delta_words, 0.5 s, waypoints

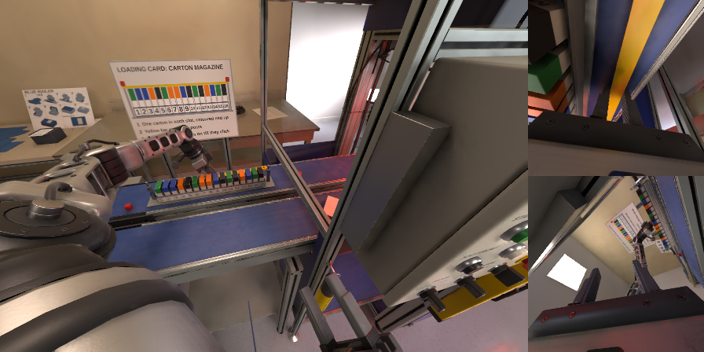R 90 318 111, -41 -26 88, -47 88 4, 57. L -212 458 592, 36 93 11, -30 0 95, 22. Base. Head 36 38. Camera 1373, 0 61 79, 100 0 0

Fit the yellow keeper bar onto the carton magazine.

L right 15 up 19 away 9 tipaway 2 cw 2 tipleft 3 close 10 B500500500 E500500
